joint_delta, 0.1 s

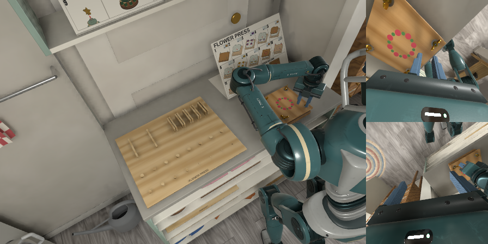R joints 156 51 -111 117 -41 101 -117, 287 -205 322, 0 0 -100, 0 100 0, 110. L joints 101 15 -94 107 -80 86 49, 363 -9 98, 0 0 -100, -67 -74 0, 26. Torso joints 343. Base. Camera -301 538 980, 62 0 -79, -15 -98 -12

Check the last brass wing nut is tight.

L513556487562505488753500 B500500500
